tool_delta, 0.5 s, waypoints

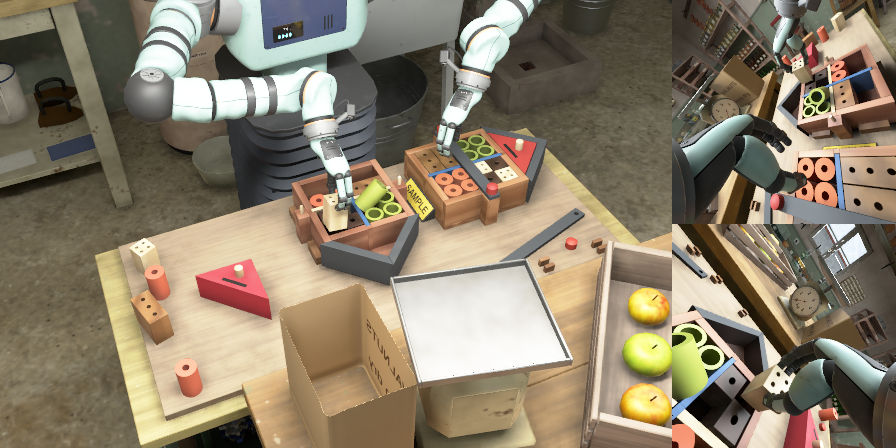R -37 951 1059, -7 99 -15, 38 -12 -92, 32, tips 13 17 104, 20 62 105, 6 62 105. L 186 928 1182, -1 100 0, 48 0 88, 39, tips 13 -13 105, 20 -65 105, 5 -65 105. Base. Camera 1107, -3 69 72, 100 4 0

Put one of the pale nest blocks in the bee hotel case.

R501497505500500499486t501511498i499495499m500494498 L500500500500500500499t500501500i500500500m500500500 B500500500
